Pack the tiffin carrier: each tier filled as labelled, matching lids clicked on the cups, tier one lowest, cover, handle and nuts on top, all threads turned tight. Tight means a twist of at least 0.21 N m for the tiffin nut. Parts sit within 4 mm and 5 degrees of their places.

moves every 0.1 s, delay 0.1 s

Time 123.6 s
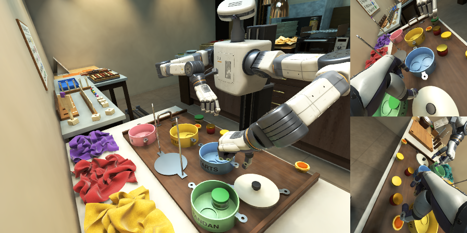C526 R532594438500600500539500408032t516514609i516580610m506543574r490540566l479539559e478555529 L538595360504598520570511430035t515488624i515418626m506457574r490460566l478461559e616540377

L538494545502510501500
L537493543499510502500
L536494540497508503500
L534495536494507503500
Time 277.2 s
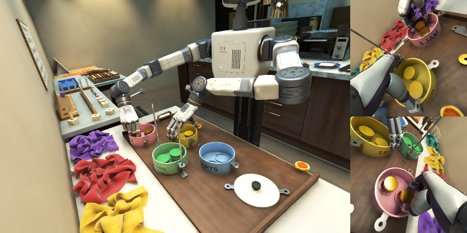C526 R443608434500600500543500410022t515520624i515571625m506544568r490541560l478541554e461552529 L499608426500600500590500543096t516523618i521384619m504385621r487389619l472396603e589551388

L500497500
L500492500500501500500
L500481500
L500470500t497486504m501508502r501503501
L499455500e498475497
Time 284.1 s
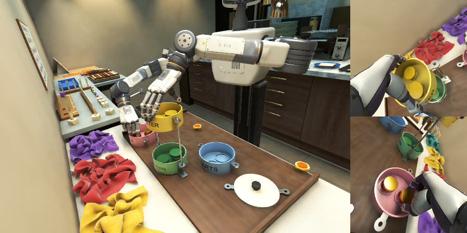C526 R443608434500600500543500410022t515520624i515571625m506544568r490541560l478541554e461552529 L484562387500600499583501556096t515523618i521385619m504386621r487390620l472396603e586528388

hold
hold
hold
L501509500
L500520500
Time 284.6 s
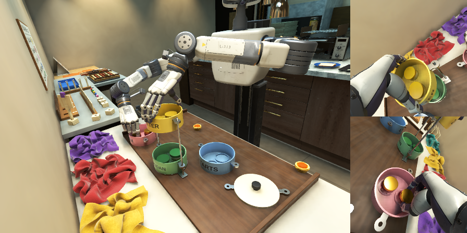C526 R443608434500600500543500410022t515520624i515571625m506544568r490541560l478541554e461552529 L484563387500600499583501556096t515523618i521385619m504386621r487390620l472396603e586528388

L500534500
L500541500
L501547500501500500500
L500546500e501521500
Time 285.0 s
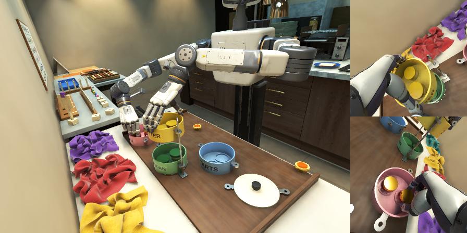C526 R443608434500600500543500410022t515520624i515571625m506544568r490541560l478541554e461552529 L484574387500600499583501556096t515523618i521385619m504386621r487390620l472396602e587534387

L500538500e502515500
L500529501
L500518501
L500513501
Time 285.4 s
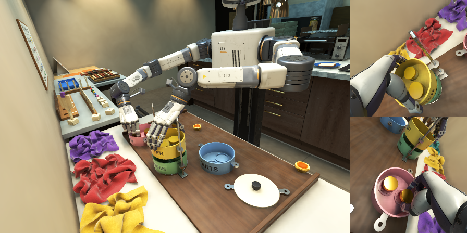C526 R443608434500600500543500410022t515520624i515571625m506544568r490541560l478541554e461553529 L484590387500600499583500556096t515523618i521385619m504386621r487390620l472396602e587541387

L500507500
Lt496490503m500506501
hold
L500500500
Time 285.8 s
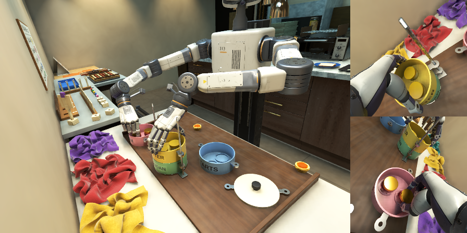C526 R443608434500600500543500410022t515520624i515571625m506544568r490541560l478541554e461553529 L484593387500600499583500556096t515523618i521385619m504385621r487390620l472396602e587543388

hold
Rt500503500i500498500 L500501500t498495502i499507503m500503501r501504501l500499500
Rt501500500i500499500 Lt501500500i500500501m501500500r500500501
Rt500498500i500502500 Lt500502498i500498498m500498498r500498499l500498499
Rt500497500i500503500 Lt501504497i500496497m500496497r500496497l500496498
Rt500497500i500503500 Lt504508494i500493493m500491493r501490492l501491493
Rt500498500i500503500 L500500500t498507494r501490492l500488490
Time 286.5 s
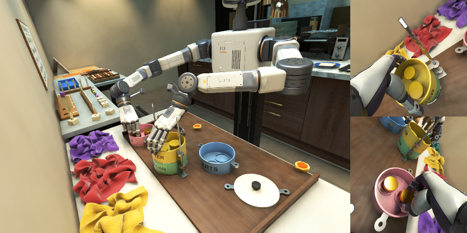C526 R443608434500600500543500410025t515518624i515573625m506544568r490541560l478541554e461553529 L484594387500600499583500556096t516526616i521382617m504383619r487388619l472394601e587543388

Rt500499500m500500503r500500502l500500502 Lt498503497i500497497m500495496r500490493
Ri500502500m500500505r500498503 Lt497499500m500499499r500495497l499493494
R500494500r500498503 L500494500t500498502i500501501l499496496
R500483500m500500504r500499503l500500502 L500483500l499496496
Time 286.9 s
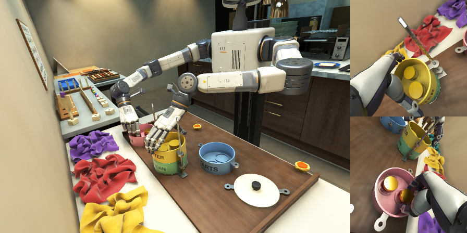C526 R443608434500600500543500410028t515517624i515576625m506544570r490541562l478541556e461553529 L484594387500600499583500556096t515531611i521377612m504376614r488376611l472384593e587543388

R501475500500505500500 L506473504
R503477501500515500500 L518467512
R505484501500523500500r500501502l501498502 L531471520
R505489501500528500500e495485522 L541478525e530487489
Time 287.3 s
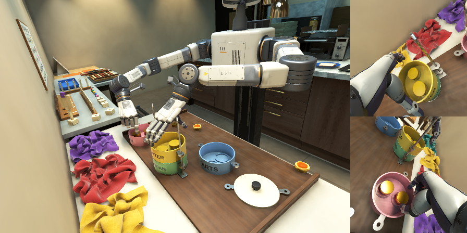C526 R443601434500600500536500407029t515516624i515577625m506544574r490540565l478541558e460549532 L487585389500600499583500556096t515530613i521377613m504376614r488376610l471382591e589539387

R504491501500529500500e496483518 L547487527e532490489
R504492501500530500500e497483516 L550491527500500499500e534492490
R505492501500530500500e497484509 L550494516
R505492501500530500500 L547498495
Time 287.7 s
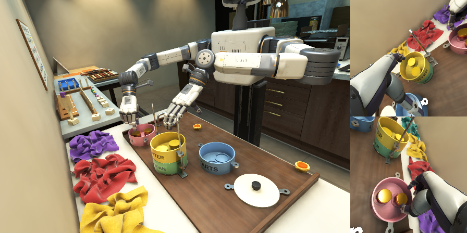C526 R445597435500600500498500400029t515516624i515577625m506544574r490540566l479539559e458543539 L504578399500600499583501556096t515530613i521377613m504376614r488376610l471382591e602535383

R503494500499524500500 L539503473e548502495
R501496499499514500500 L528507456e543499497
L518511448
L513513445
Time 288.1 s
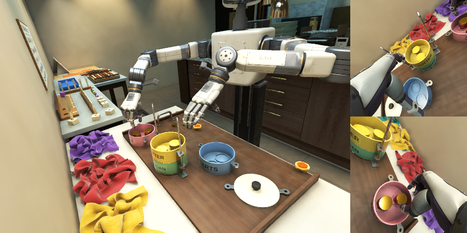C526 R446594435499600499467499406029t515516624i515577625m506544574r490540566l479539559e457539541 L519578392500600499583501556096t515530613i521377613m504376614r488376610l471382591e619536381

L511512444
L512512444
L513511445
L513511446e510500501
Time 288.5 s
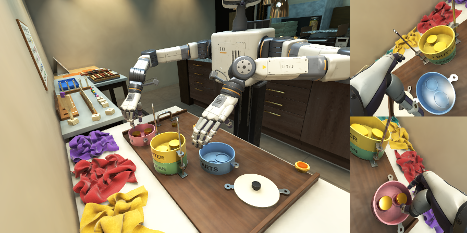C526 R446595435499600499467499406029t515516624i515577625m506544574r490540566l479539559e457539541 L525583371501600500583500556096t515530613i521377613m504376614r488376610l471382591e628538382

L511509452
L508507463
L505505477
L502502490
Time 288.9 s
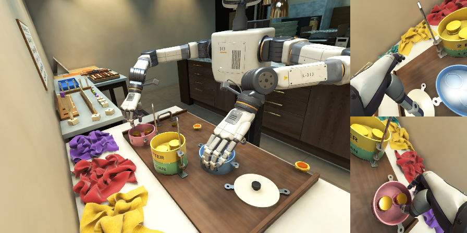C526 R446595435499600500467499406029t515516624i515577625m506544574r490540566l479539559e457539541 L530587352501600500583500556096t515530613i521377613m504376614r488376610l471382591e631538382

hold
hold
hold
hold
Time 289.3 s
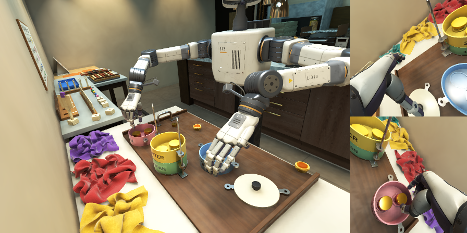C526 R446595435499600500467499406029t515516624i515577625m506544574r490540566l479539559e457539541 L530587350500600499583500556096t515530613i521377613m504376614r488376610l471382591e631539382

R501500500
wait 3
Rt500499501i500503500m500500501
Rt500487501i500517498m499503511r499500504l500500501
R501500500t498468497i503535493m498527535r498509529l500500516
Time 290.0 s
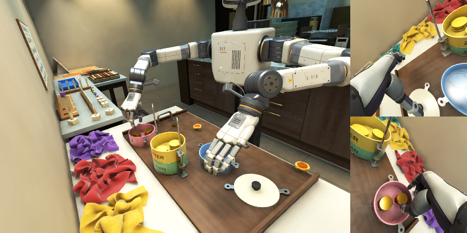C526 R446595435499600500467499406029t515516624i515577625m506544574r490540566l479539559e457539541 L530587350500600499583500556096t515530613i521377613m504376614r488376610l471382591e631539382

Rt499456488i505543486m498564539r496543548l497520541
Rt499460482i506537483m499579522r494580537l492562539
Rm500559502r497577513l489584509
Rt500490490m500529493r502548494l490567486
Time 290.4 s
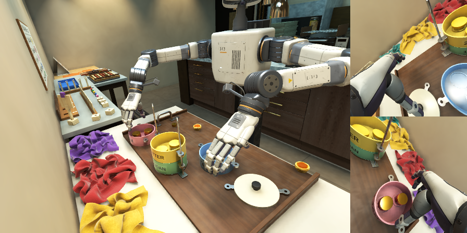C526 R447595435499600500467499406096t514474616i519621614m504598617r486577614l476556600e457539541 L530587350500600499583500556096t515530613i521377613m504376614r488376610l471382591e631539382

Rt501497496m500512495r503519492l498533479
Rr502510494l501508492
R500501500500503499500t501504504i500495504m500497503r500500501l504498502
R501501500500508499500m500495504
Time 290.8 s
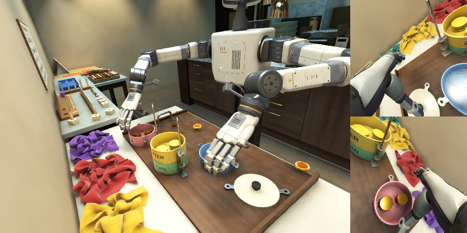C526 R447595435499600500467499406096t515464606i521630607m504629609r488627607l469624585e457539541 L530587350500600499583500556096t515530613i521377613m504376614r488376610l471382591e631539382

R502502500501515500500t500504504i500495504m500495504r500496504
R503502501501521500500t500501500i500500501m500501500
R504502501500525500500t500503501i500499500m500500499
R504502501500528500500t500501501i500501500m500501500
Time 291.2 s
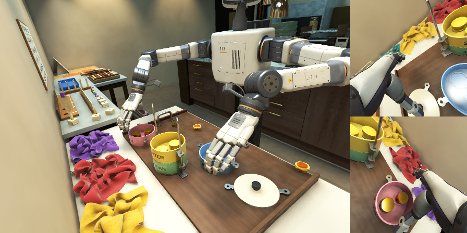C526 R447595435500600500451500413096t515468610i521625611m504625613r487625610l471620589e458539539 L530587350500600499583500556096t515530613i521377613m504376614r488376610l471382591e631539382

R504503500500528500500t500502501i500498501m500498501
R503503500500529500500
R503503500500528500500t500499500i500499501m500499501
R502503500501527500500t500499500e504500479
